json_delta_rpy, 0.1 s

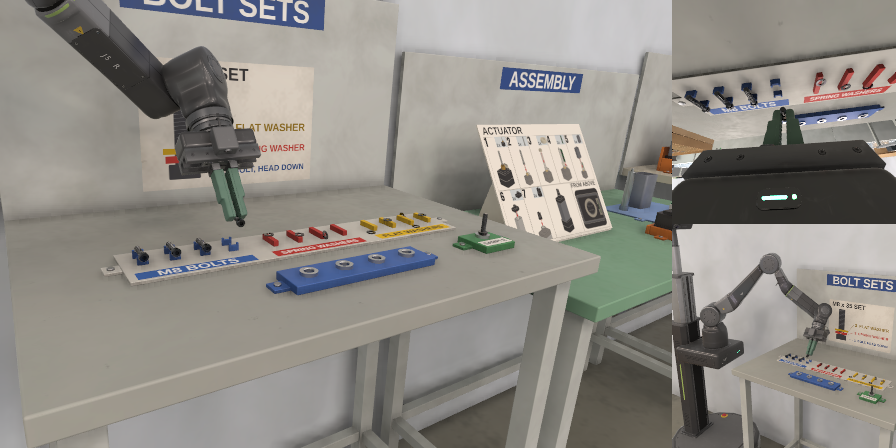R 639 -3 922, -8 -59 -80, 98 -20 4, 6. Base. Camera 258 -590 1116, 68 68 -29, 72 -70 6

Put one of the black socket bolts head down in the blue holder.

{"arm": {"position": {"x": 7.4, "y": -8.1, "z": 1.6}, "rotation": {"roll": 3.6, "pitch": -1.3, "yaw": -0.5}, "grip": 0.00}}
